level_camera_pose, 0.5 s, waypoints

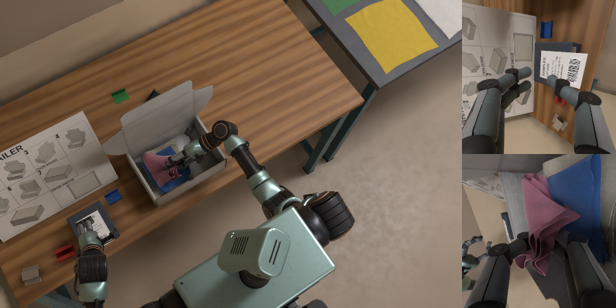R -114 1608 596, -78 52 -34, 47 86 22, 0, tips 0 -8 146, 12 5 147, -12 6 148. L -327 1499 351, -23 76 61, 41 65 -64, 22, tips 0 21 145, 12 -19 147, -12 -19 146. Base. Camera 2476, 6 93 37, 100 -6 0
R472902399422552466547586522000t500500500i500500500m500500500 L418875338477576561541565436022t500500500i500500500m500500500 B500500500

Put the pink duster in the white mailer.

R472902399422552466547585522000t500524486i500483491m500480489 L418875338477576561541565436023
